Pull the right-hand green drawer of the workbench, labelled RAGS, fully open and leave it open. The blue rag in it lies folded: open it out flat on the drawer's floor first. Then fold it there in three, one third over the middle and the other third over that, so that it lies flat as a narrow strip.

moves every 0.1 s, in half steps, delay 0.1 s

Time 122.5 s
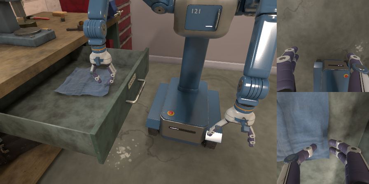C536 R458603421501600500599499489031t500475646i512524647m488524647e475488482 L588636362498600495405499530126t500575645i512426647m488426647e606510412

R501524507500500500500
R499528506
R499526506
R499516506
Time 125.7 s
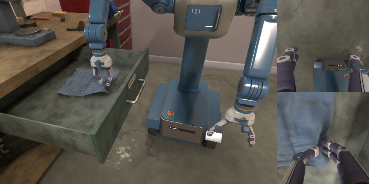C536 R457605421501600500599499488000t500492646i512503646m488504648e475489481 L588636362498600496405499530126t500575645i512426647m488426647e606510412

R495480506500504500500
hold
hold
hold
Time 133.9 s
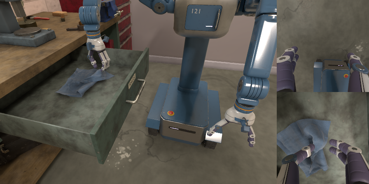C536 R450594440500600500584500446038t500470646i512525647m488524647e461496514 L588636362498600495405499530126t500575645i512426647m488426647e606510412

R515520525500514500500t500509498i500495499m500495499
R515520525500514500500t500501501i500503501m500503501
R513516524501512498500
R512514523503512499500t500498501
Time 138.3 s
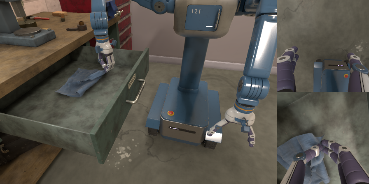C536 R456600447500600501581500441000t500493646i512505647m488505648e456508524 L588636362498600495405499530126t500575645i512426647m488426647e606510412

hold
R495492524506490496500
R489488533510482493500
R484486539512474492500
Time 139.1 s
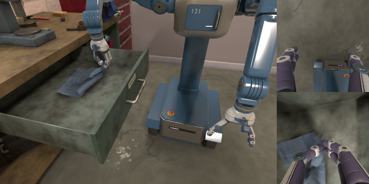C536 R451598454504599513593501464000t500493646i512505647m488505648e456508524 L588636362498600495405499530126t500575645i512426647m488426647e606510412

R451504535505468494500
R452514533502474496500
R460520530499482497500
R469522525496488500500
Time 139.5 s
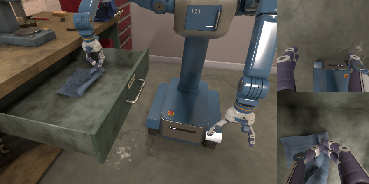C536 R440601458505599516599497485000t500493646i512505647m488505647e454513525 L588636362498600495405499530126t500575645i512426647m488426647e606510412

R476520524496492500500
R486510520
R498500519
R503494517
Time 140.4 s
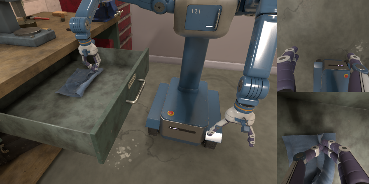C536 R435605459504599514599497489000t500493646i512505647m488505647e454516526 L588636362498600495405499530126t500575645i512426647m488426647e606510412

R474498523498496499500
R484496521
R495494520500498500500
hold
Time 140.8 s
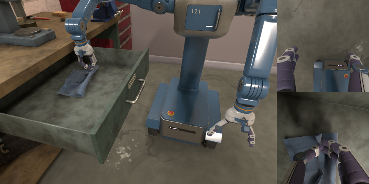C536 R429606460505599514600497492000t500493646i512505647m488505647e453516526 L588636362498600495405499530126t500575645i512426647m488426647e606510412

hold
hold
hold
R505494518
R507494519
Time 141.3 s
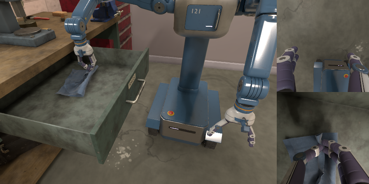C536 R430606460504599514600497493000t500493646i512505647m488505647e453516526 L588636362498600495405499530126t500575645i512426647m488426647e606510412

hold
R505494518
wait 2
Rt500509495i500493496m500491495
Rt500501498i500501499m500500498
Rt500491500i500511500m500511499
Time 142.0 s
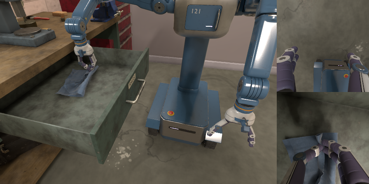C536 R430606460504599514600497493000t500493645i512505647m488505647e453517526 L588636362498600495405499530126t500575645i512426647m488426647e606510412

Rt500487500i500514500m500514499
Rt500488501i500513500m500513500
Ri500507500
Rt500498500
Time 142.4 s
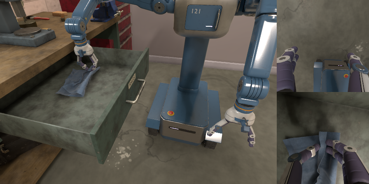C536 R430606460504599514600497493017t500482645i512517646m488516646e453517526 L588636362498600495405499530126t500575645i512426647m488426647e606510412

Rm500501500
hold
hold
R505488518
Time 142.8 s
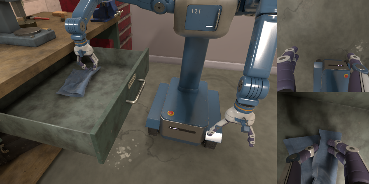C536 R430606460504599514600497493022t500480645i512519646m488519646e453517526 L588636362498600495405499530126t500575645i512426647m488426647e606510412

R505480518
R505472518
R504470520
R504470520501500498500
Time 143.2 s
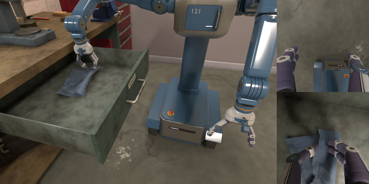C536 R430603460504599514600497493022t500480645i512519646m488519646e453517528 L588636362498600495405499530126t500575645i512426647m488426647e606510412

R504472520
R504476520
hold
R504492520
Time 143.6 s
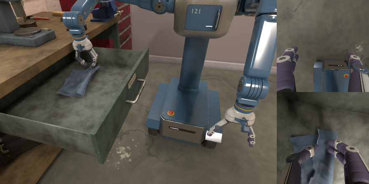C536 R430599460505599514600496493022t500480645i512519646m488519646e454517528 L588636362498600495405499530126t500575645i512426647m488426647e606510412

hold
hold
R508488510t500487500i500512500m500512500
R513482500497502501500t500476500i500524500m500524500
R517478492495502502500t500467500i500534500m500534500
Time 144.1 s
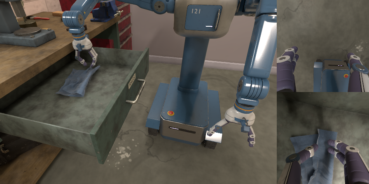C536 R430598460505599514600496493028t500477645i512522647m488522646e454516528 L588636362498600495405499530126t500575645i512426647m488426647e606510412

R517478492t500470500i500531500m500531500
R514478493496502500500
R515478491496502500500
R515480491496502500500
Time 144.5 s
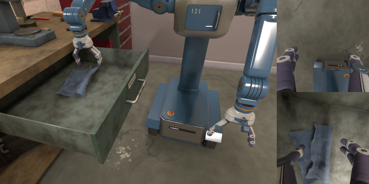C536 R432594455503599512600498492099t500441646i512558647m488558647e455509524 L588636362498600495405499530126t500575645i512426647m488426647e606510412

R515480491496500500500
R514480489496500500500
R514480489496502500500
R514480489496502500500
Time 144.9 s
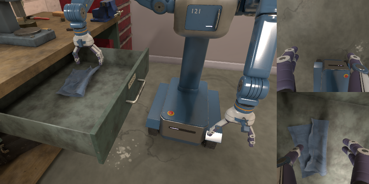C536 R435591450503600508600498491104t500439646i512560647m488560647e457504521 L588636362498600495405499530126t500575645i512426647m488426647e606510412

R514480489496502500500
R514478489496500500500
R514478489496500500500
R512480488496502500500
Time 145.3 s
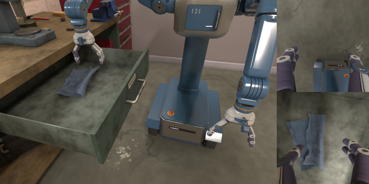C536 R438587444502600505600499491105t500438646i512560647m488560647e460497517 L588636362498600495405499530126t500575645i512426647m488426647e606510412

R512480488496502500500
R513480486496502500500
R515480487497502501500
R512482488497502503500
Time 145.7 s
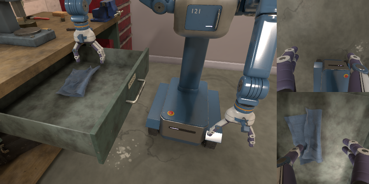C536 R440584440501600502599499490105t500438646i512560647m488560647e462493514 L588636362498600495405499530126t500575645i512426647m488426647e606510412

R512484488
R508488497
R503494503498500499500
hold
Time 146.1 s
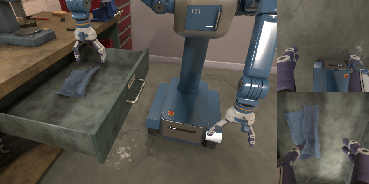C536 R442581436500600501599500489105t500438646i512560647m488560647e465489510 L588636362498600495405499530126t500575645i512426647m488426647e606510412

hold
hold
hold
R498502510500490500500t500505500i500490500m500490500
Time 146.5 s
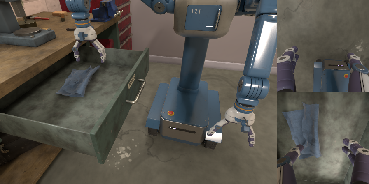C536 R441581436500600500599500489105t500438646i512560647m488560647e465489511 L588636362498600495405499530126t500575645i512426647m488426647e606510412

R493508510500478500500
R489514510500468500500i500496500m500495500
R489514510501466498500t500502500i500497500m500497500
R488516512501464498500t500502500m500498500
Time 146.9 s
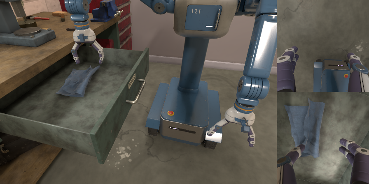C536 R439584436500600500600500509092t500443646i512553647m488552647e464491510 L588636362498600495405499530126t500575645i512426647m488426647e606510412

R487514509500462500500t500503500
R489514510500462500500t500505500
R489514510500464500500t500503500i500498500m500497500
R487516509500464500500t500509500i500492500m500492500
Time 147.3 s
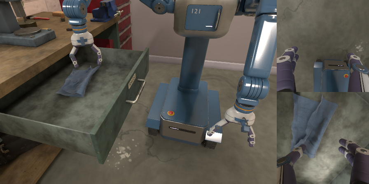C536 R437587436501600500593499536086t500447646i512550647m488550647e463493508 L588636362498600495405499530126t500575645i512426647m488426647e606510412

R487516509500462500500t500503500i500498500m500497500
R489514510500462500500t500499500i500502500m500502500
R489514510500464500500t500497500
R489514510500464500500
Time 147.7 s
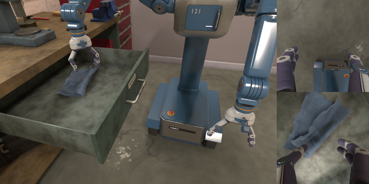C536 R434591436501600501580499560082t500449646i512549647m488548647e462495506 L588636362498600495405499530126t500575645i512426647m488426647e606510412

R490514508500464500500
R487514509500462500500m500501500
R487514509500462500500
R489514510500464500500
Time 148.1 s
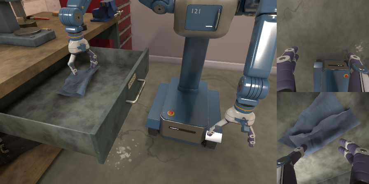C536 R431594436501600501564499577083t500449646i512550647m488549647e461496505 L588636362498600495405499530126t500575645i512426647m488426647e606510412

R490514508500464500500
R489514510500464500500
R489514510500462500500
R489514510500462500500
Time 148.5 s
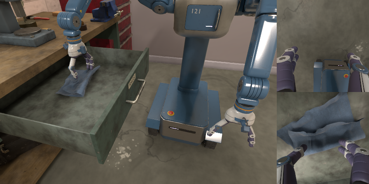C536 R428598437501600501538499592083t500449646i512550647m488550647e461498502 L588636362498600495405499530126t500575645i512426647m488426647e606510412

R490514508500464500500
R488516508500464500500
R489518510500464500500
R489524510500470500500
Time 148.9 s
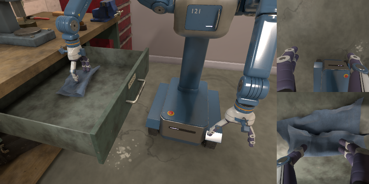C536 R426602436500600501516499599083t500449646i512550647m488550647e461500500 L588636362498600495405499530126t500575645i512426647m488426647e606510412

R491532511499478497500
R493534510500488496500
R496532514
R498520514
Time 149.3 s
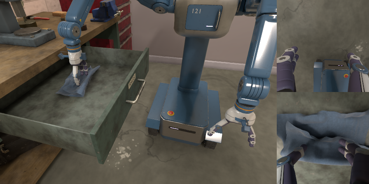C536 R424607436497600501501499600083t500449646i512550647m488550647e460502497 L588636362498600495405499530126t500575645i512426647m488426647e606510412

hold
R500502513
hold
hold
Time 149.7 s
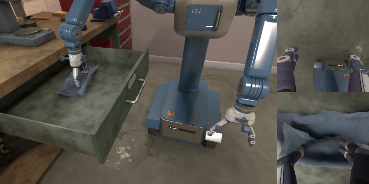C536 R424609436496600501501499600084t500449646i512550647m488550647e460502495 L588636362498600495405499530126t500575645i512426647m488426647e606510412

hold
R519500515500508491500
R539500516500512491500
R554500516502514492500
R558500513500514496500
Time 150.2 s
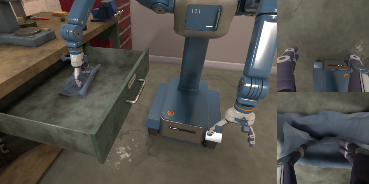C536 R427609436498600501505499600084t500449646i512550647m488550646e460502497 L588636362498600495405499530126t500575645i512426647m488426647e606510412

R560500514499516497500i500499500
R558500513501516498500
R558500513501514498500
R556500512501514498500
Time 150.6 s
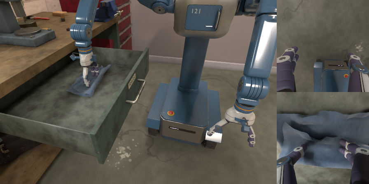C536 R439609437499600501515499599084t500449646i512550647m488550646e461499499 L588636362498600495405499530126t500575645i512426647m488426647e606510412

R555500514501514498500
R549500514501512498500t500501499
R532500512501508498500
hold
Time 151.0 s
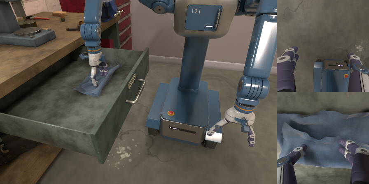C536 R450609437500600501523499597084t500449645i512550647m488550646e462496499 L588636362498600495405499530126t500575645i512426647m488426647e606510412

hold
hold
Rt500500501
R502498510
R502482510
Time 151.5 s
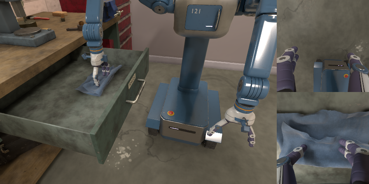C536 R450609437500600501524499597084t500449645i512550647m488550647e462496499 L588636362498600495405499530126t500575645i512426647m488426647e606510412

R502464510498498499500
R498452508498488499500
R497452505500474500500
R495460502502466501500
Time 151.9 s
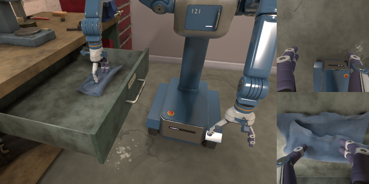C536 R450602437500600500515500599083t500449646i512550647m488550647e463494504 L588636362498600495405499530126t500575645i512426647m488426647e606510412

R495472502501464498500
R495476502501464498500
R494476504500464500500
R493474501500464500500
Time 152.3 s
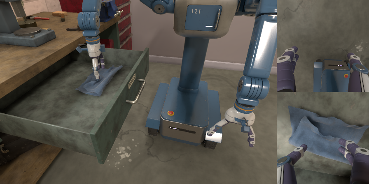C536 R449597435500600501489499599083t500449646i512550647m488550647e464492504 L588636362498600495405499530126t500575645i512426647m488426647e606510412

R493476501500464500500
R496476500500464500500
R495476502500464500500
R495476502500464500500
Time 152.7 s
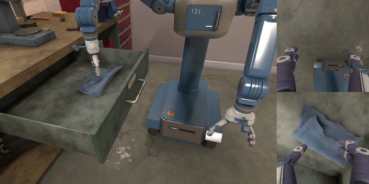C536 R447592433500600501463499593083t500449646i512550647m488550647e465490503 L588636362498600495405499530126t500575645i512426647m488426647e606510412

R493478501500464500500
R494478499500464500500
R494476499498464499500
R497478503498468499500
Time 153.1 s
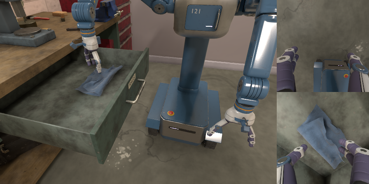C536 R446589432500600500443500582083t500449646i512550647m488550647e467488503 L588636362498600495405499530126t500575645i512426647m488426647e606510412

R496482505500474500500
R497488505500484500500
hold
hold
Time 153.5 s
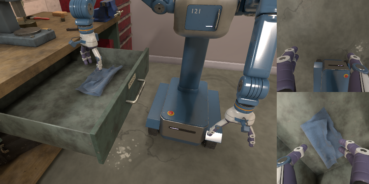C536 R445586431500600500430500572083t500449646i512550647m488550647e467487503 L588636362498600495405499530126t500575645i512426647m488426647e606510412

hold
R497506507t500509500i500491500m500490500
R491512505t500512500i500488500m500488500
R489516504i500488500m500488500
R489518504500498500500t500506500i500488500m500488500
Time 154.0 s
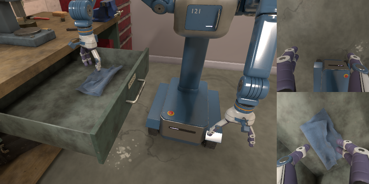C536 R444588431500600500431500572066t500458646i512541647m488541647e467488502 L588636362498600495405499530126t500575645i512426647m488426647e606510412

R489516504t500508500i500488500m500488500
R488518503501498498500t500511500i500488500m500488500
R486522502t500512500i500488500m500488500
R484526501498498499500t500512500i500495500m500495500
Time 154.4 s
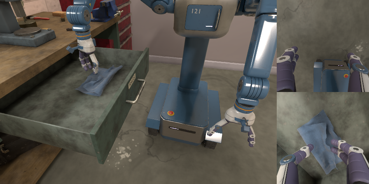C536 R441593429501600500429501571038t500470646i512525647m488525647e466491497 L588636362498600495405499530126t500575645i512426647m488426647e606510412

R484528501t500506500i500495500m500495500
R483526503498498499500i500499500m500499500
R486522502t500505498i500494499m500494499
R488518503500498500500t500501500i500499500m500499500
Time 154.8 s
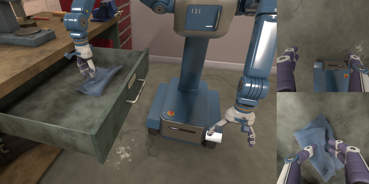C536 R437599428502600499428502570026t500477645i512521647m488521647e465494494 L588636362498600495405499530126t500575645i512426647m488426647e606510412

R489514504t500506499i500495499m500496499
R491512505t500500501i500501500m500501500
R491512505498500499500i500501500
R491514505
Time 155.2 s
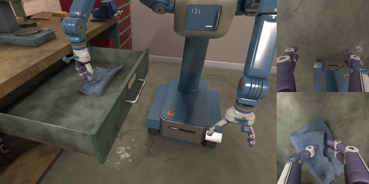C536 R435602427502600499428503569022t500480646i512519646m488520646e465496491 L588636362498600495405499530126t500575645i512426647m488426647e606510412

R495520506t500499500
R499524506
R501526507
R503526508
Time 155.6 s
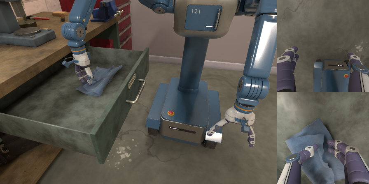C536 R434607427503600498427503569024t500479646i512520646m488520646e465499488 L588636362498600495405499530126t500575645i512426647m488426647e606510412

R503514508
hold
R500500509500500500500m500500501
Ri500501501
hold
R503500508t500494500i500508501m500507501
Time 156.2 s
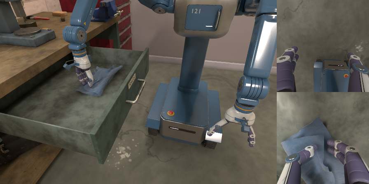C536 R434609427502600498427503568023t500479646i512519646m488519646e465500487 L588636362498600495405499530126t500575645i512426647m488426647e606510412

R504502506t500482500i500523500m500522500
R507502503t500471500i500539499m500538499
R507502503502500501500t500472500i500545496m500545496
R507502503i500538494m500538494
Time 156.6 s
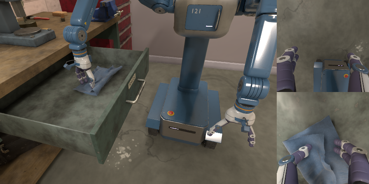C536 R435609426501600499427502568082t500452646i512552646m488552646e465499486 L588636362498600495405499530126t500575645i512426647m488426647e606510412

R507502503i500524494m500525494
R508498502t500496499i500505499m500504499
R508498502i500488504m500489503
R506498501t500503500i500488505m500489505
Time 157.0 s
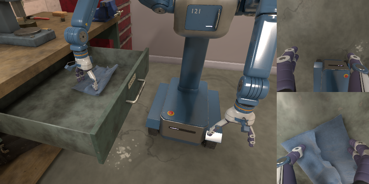C536 R437610425502600499427502568107t500444645i512569643m488568643e466499485 L588636362498600495405499530126t500575645i512426647m488426647e606510412

R506498501t500510500i500486504m500488504
R507498503t500520500i500483504m500483504
R507500503t500530497i500474503m500473503
R508502502t500533493i500471500m500469500
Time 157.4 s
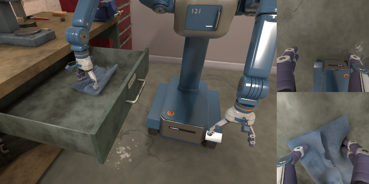C536 R438609424501600499427501568070t500464645i512551648m488553647e467498483 L588636362498600495405499530126t500575645i512426647m488426647e606510412

R508504502t500519496i500481500m500479500
R508504502t500468503i500515499m500513499
R508504502i500525498m500524499
R508504502500500500500i500527497m500526498
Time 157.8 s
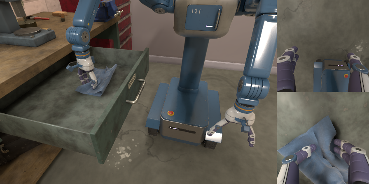C536 R439609423501600499427501568076t500455647i512548648m488548647e468498482 L588636362498600495405499530126t500575645i512426647m488426647e606510412

R507504503t500489499i500518496m500518497
R505502503i500504499m500511498
R506500501i500495501m500506499
R506498501t500497499i500492502m500502500
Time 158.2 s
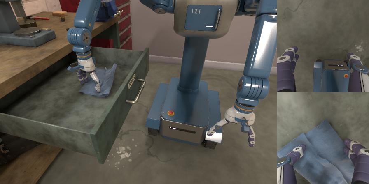C536 R440610422501600499427501568100t500446646i512562645m488563645e469498481 L588636362498600495405499530126t500575645i512426647m488426647e606510412

Rm500499500
Rm500497501
Ri500495501m500495501
Rt500501500m500493501
R501500507i500495501m500493501
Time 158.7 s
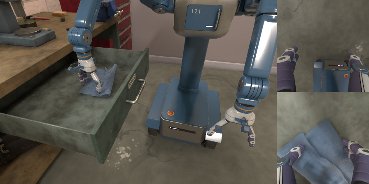C536 R441610421501600499427501568099t500443645i512557646m488561646e469498480 L588636362498600495405499530126t500575645i512426647m488426647e606510412

Ri500495501m500493501
R501490507m500494501
R501474507m500494501
R505454513i500499500m500497501
